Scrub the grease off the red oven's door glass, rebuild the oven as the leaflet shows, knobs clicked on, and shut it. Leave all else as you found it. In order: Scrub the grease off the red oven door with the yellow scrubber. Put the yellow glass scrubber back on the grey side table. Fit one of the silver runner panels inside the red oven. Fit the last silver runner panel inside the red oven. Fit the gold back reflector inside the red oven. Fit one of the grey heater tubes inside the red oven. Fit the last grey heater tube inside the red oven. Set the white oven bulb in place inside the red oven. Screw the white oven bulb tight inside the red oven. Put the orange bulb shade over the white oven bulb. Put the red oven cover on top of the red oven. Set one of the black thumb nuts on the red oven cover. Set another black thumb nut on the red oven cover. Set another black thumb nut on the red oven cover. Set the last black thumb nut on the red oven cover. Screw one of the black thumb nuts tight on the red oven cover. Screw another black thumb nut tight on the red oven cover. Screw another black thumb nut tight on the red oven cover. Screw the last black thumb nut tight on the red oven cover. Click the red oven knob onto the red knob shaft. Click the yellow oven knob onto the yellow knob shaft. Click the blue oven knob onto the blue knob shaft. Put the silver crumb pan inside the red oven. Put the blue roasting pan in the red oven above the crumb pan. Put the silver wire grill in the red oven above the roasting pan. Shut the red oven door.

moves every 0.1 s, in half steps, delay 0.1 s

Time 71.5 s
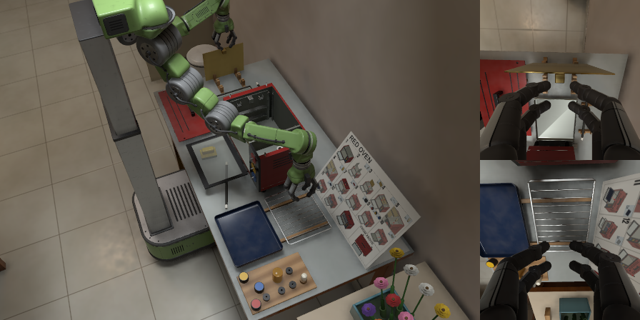C551 R545817464503599490593500537030t518477647i518523647m482523646r482477647e475761508 L472806682497600507593500537029t519522647i518478646m482477647r482522647e409755638

L496548501506500501500
L496556501506500501500
L496550501
L498534500
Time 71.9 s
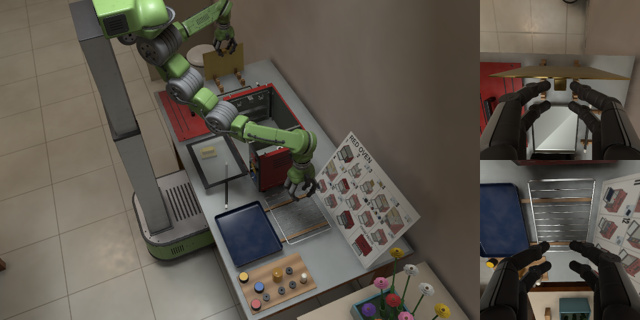C551 R545817464503599490593500537030t518477647i518523647m482523646r482477647e475761508 L472816682496599511593500537029t519522647i518478646m482477647r482522647e408759636

L496516501
L496504501
hold
hold
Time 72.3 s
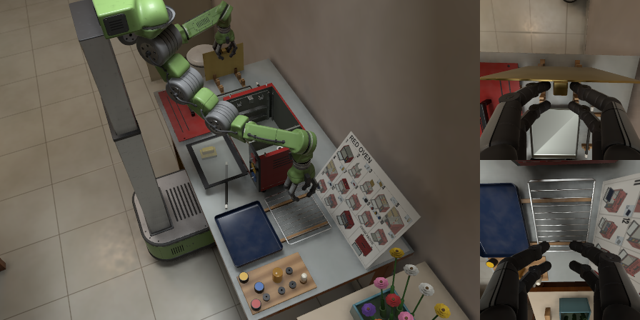C551 R545817464503599490593500537030t518477647i518523647m482523646r482477647e475761508 L472820682496599511593499537029t519522647i518478646m482477647r482522647e408761636

L498500500t500494500i500505501m500506500r500494500
L498500502500502500500t500488500i500510501m500512500r500488500
L498500502t500492500i500508500m500509500r500492500
L498500500500498500500t500492496i500512495m500513495r500488495
Lt500482490i500529485m500526486r500475486
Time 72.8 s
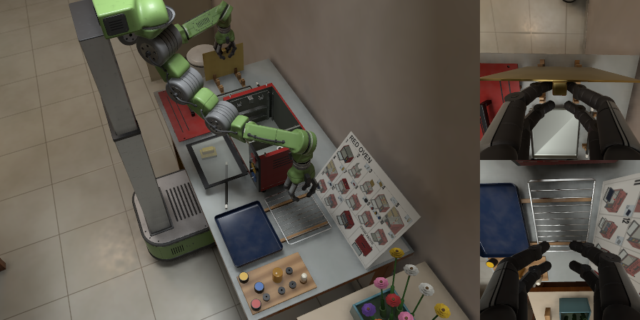C551 R545817464503599490593500537030t518477647i518523647m482523646r482477647e475761508 L472820682496599511593500536017t519515648i518482648m482486647r482514647e408761636

Lt500472483i500539474m500534476r500465476
Lt500471482i500540473m500530478r500470478
Lt500471482i500541472m500530478r500470478
Lt500471483
